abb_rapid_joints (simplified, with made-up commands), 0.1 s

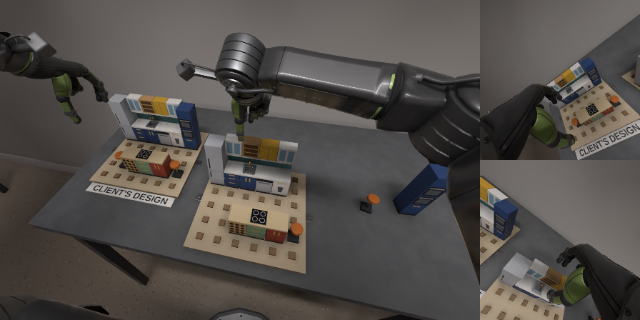R joints 100 1 -87 85 -116 90 -96, 510 96 250, -1 0 -100, 100 -3 -1, 59, tips 15 10 124, 24 84 125, 6 83 125, -10 40 66, -21 39 59. L joints 105 86 -82 102 85 -76 17, 450 465 293, 0 -1 -100, -100 -2 0, 75, tips 15 -2 124, 24 -92 125, 6 -92 125, -10 -40 66, -21 -40 59. Torso joints 457. Base. Head 12 47. Camera 101 21 576, 66 14 -73, 21 -98 0
T_ROB_R: MoveAbsJ [100.5,1.5,-87.5,84.5,-116.4,90.1,-95.9], v10, fine, tool0;
T_ROB_R: g_MoveTo 58.8;
T_ROB_R: Set_thumb [14.9,9.7,124.4];
T_ROB_R: Set_index [23.9,83.5,125.3];
T_ROB_R: Set_middle [5.9,83.4,125.4];
T_ROB_R: Set_ring [-9.9,40.3,65.6];
T_ROB_R: Set_little [-21.5,38.9,59.5];
T_ROB_L: MoveAbsJ [104.6,86.4,-81.8,101.8,85.3,-76.4,17.2], v10, fine, tool0;
T_ROB_L: g_MoveTo 75.0;
T_ROB_L: Set_thumb [15.1,-1.7,124.2];
T_ROB_L: Set_index [23.6,-91.7,125.3];
T_ROB_L: Set_middle [6.2,-91.8,125.0];
T_ROB_L: Set_ring [-10.1,-40.2,65.8];
T_ROB_L: Set_little [-21.2,-39.6,58.9];
Set_torso [457.2];
Set_base [0.0,0.0,0.0];
Set_head [12.1,47.1];

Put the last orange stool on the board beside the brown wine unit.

T_ROB_R: MoveAbsJ [99.1,10.2,-87.4,93.4,-117.4,91.1,-94.5], v400, fine, tool0;
T_ROB_R: Set_thumb [14.8,9.8,124.4];
T_ROB_R: Set_index [23.9,83.4,125.2];
T_ROB_R: Set_middle [5.8,83.9,125.4];
T_ROB_R: Set_ring [-9.9,39.9,65.1];
T_ROB_R: Set_little [-21.4,39.0,59.7];
T_ROB_L: MoveAbsJ [104.6,86.5,-81.8,101.8,85.3,-76.3,17.0], v10, fine, tool0;
T_ROB_L: g_MoveTo 74.8;
T_ROB_L: Set_thumb [15.2,-1.8,124.3];
T_ROB_L: Set_index [23.6,-91.8,125.3];
T_ROB_L: Set_middle [6.1,-92.0,124.9];
T_ROB_L: Set_little [-20.9,-39.6,59.0];
Set_base [-0.1,0.0,0.0];
